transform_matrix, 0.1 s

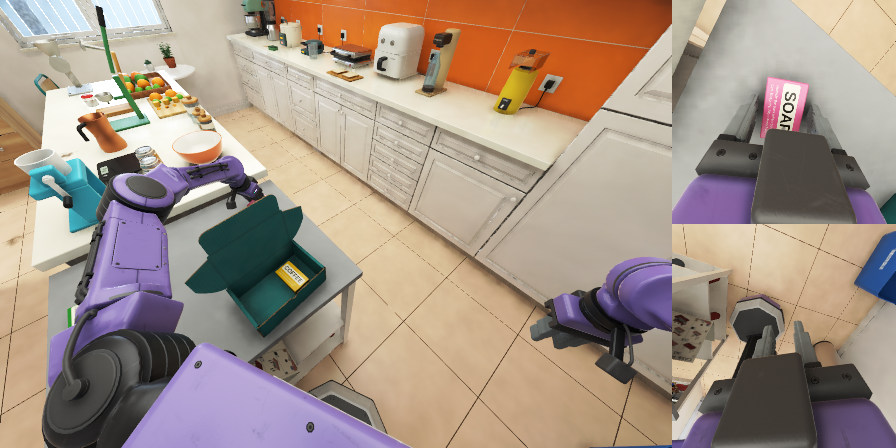R 400 -319 1009, 1 -1 -100, 0 -100 1, 29. L 619 562 881, 34 -2 -94, -7 -100 0, 70. Base. Head 22 49. Camera 123 29 1497, 61 25 -75, 37 -93 0
right matrix: 1.000 -0.002 0.009 0.400 -0.001 -1.000 -0.007 -0.319 0.009 0.007 -1.000 1.009; gripper: 0.029
left matrix: 0.938 -0.068 0.341 0.619 -0.063 -0.998 -0.024 0.562 0.342 0.001 -0.940 0.881; gripper: 0.070
base: 0.000 0.000 0.000
head: 0.381 0.851

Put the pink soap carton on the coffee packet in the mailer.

right matrix: 1.000 -0.001 0.009 0.399 -0.001 -1.000 -0.007 -0.319 0.009 0.007 -1.000 1.009
left matrix: 0.937 -0.067 0.343 0.618 -0.063 -0.998 -0.023 0.562 0.344 0.000 -0.939 0.878
head: 0.380 0.851
